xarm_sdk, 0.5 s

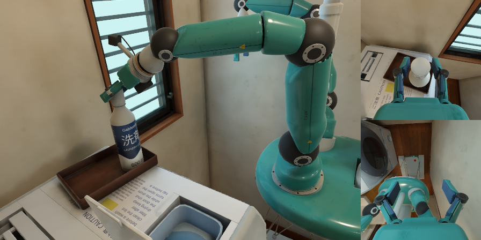R 414 -197 204, 0 0 -100, 0 -100 0, 96. L 495 480 256, 83 11 -54, 14 -99 1, 52. Camera -40 851 457, 57 -69 -44, -80 -60 -10
right.set_servo_cartesian([414.0, -197.3, 204.0, 180.0, 0.1, 0.0])
right.set_gripper_position(850)
left.set_servo_cartesian([495.1, 480.4, 255.7, 179.2, -57.0, 8.7])
left.set_gripper_position(462)

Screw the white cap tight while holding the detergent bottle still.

right.set_servo_cartesian([414.1, -197.3, 203.8, 180.0, 0.0, 0.0])
left.set_servo_cartesian([493.2, 484.2, 254.9, 179.7, -55.4, 33.6])
